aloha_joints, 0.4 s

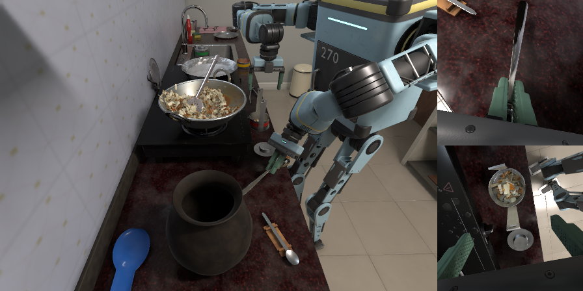R joints 96 46 -92 137 -95 88 20, 288 -159 1018, 1 1 -100, -95 32 0, 110. L joints 98 16 -136 117 -145 81 -34, 402 149 856, 60 24 -77, 37 -93 0, 9. Torso joints 510. Base. Camera 772 668 1453, -25 -74 -62, -95 33 -1
[1.710, 0.271, -2.380, 2.035, -2.534, 1.417, -0.599, 0.08, 1.677, 0.794, -1.610, 2.393, -1.666, 1.536, 0.358, 1.00, 0.510, 0.000, 0.000, 0.000]

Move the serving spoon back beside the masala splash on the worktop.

[1.639, 0.417, -2.319, 1.965, -2.767, 1.199, -0.967, 0.00, 1.674, 0.795, -1.611, 2.392, -1.667, 1.535, 0.356, 1.00, 0.510, 0.000, 0.000, 0.000]
